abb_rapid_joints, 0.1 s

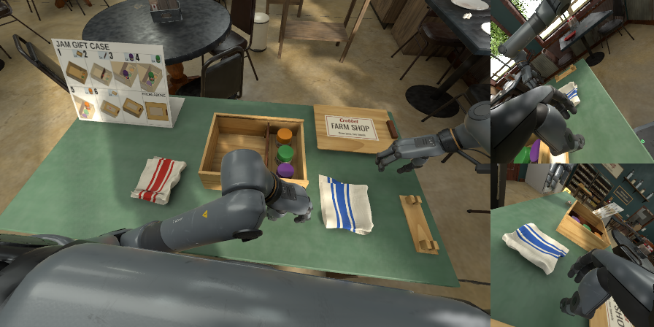R joints 16 70 -16 88 107 -80 -77, 497 -409 91, -1 0 -100, 13 99 0, 40, tips 17 18 123, 26 75 124, 6 75 124, -13 40 67. L joints 10 21 -59 143 25 -91 0, 276 -70 147, -1 1 -100, -20 98 1, 41, tips 17 -18 123, 26 -75 125, 6 -76 124, -13 -40 66. Torso joints 706. Base. Head 8 58. Camera 119 9 627, 52 7 -85, 14 -99 0
T_ROB_R: MoveAbsJ [16.3,69.6,-16.5,87.7,107.1,-80.5,-77.4], vmax, fine, tool0;
T_ROB_R: g_MoveTo 40.2;
T_ROB_R: Set_thumb [16.6,18.5,123.4];
T_ROB_R: Set_index [26.1,75.1,124.3];
T_ROB_R: Set_middle [5.6,75.3,124.3];
T_ROB_R: Set_ring [-13.1,40.0,66.6];
T_ROB_L: MoveAbsJ [9.9,20.9,-59.0,143.3,24.6,-90.7,-0.4], vmax, fine, tool0;
T_ROB_L: g_MoveTo 40.9;
T_ROB_L: Set_thumb [16.9,-18.2,123.3];
T_ROB_L: Set_index [26.1,-75.5,124.8];
T_ROB_L: Set_middle [5.6,-75.8,124.3];
T_ROB_L: Set_ring [-13.1,-40.4,66.3];
Set_torso [706.4];
Set_base [0.0,0.0,0.0];
Set_head [7.9,58.0];

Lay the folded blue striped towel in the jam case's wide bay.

T_ROB_R: MoveAbsJ [11.9,71.6,-14.5,93.9,108.2,-78.6,-76.3], vmax, fine, tool0;
T_ROB_R: g_MoveTo 45.4;
T_ROB_R: Set_thumb [16.6,15.6,123.4];
T_ROB_R: Set_index [26.1,77.9,124.3];
T_ROB_R: Set_middle [5.6,77.1,124.3];
T_ROB_R: Set_ring [-13.4,39.6,66.8];
T_ROB_L: MoveAbsJ [12.3,18.1,-60.4,139.7,24.6,-90.2,0.0], vmax, fine, tool0;
T_ROB_L: g_MoveTo 44.1;
T_ROB_L: Set_thumb [16.9,-16.4,123.3];
T_ROB_L: Set_index [26.1,-77.4,124.8];
T_ROB_L: Set_middle [5.6,-77.7,124.3];
T_ROB_L: Set_ring [-13.3,-41.3,66.3];
